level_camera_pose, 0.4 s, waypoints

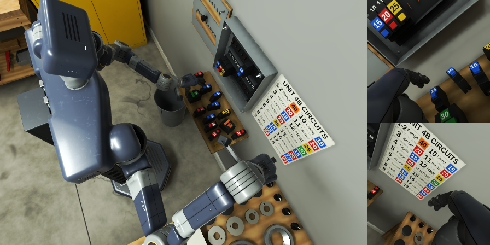R 229 651 118, 0 100 0, 90 0 45, 96, tips 15 -12 123, 24 105 124, 6 106 125, -10 40 66, -21 39 60. L 97 1018 641, 31 94 14, -85 34 -40, 96, tips 15 12 123, 24 -106 124, 6 -106 125, -10 -40 66, -21 -39 60. Base. Camera 1989, 3 92 39, 100 -3 0
R557663280500600500590500545096t500500500i500500500m500500500r500500500l500500500 L524754410531594514415534460096t500500500i500500500m500500500r500500500l500500500 B500500500

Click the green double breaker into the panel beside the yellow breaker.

Ri499500500 L523758410520598510411522459090t500491502i500505501m500505500r500500499l501500499
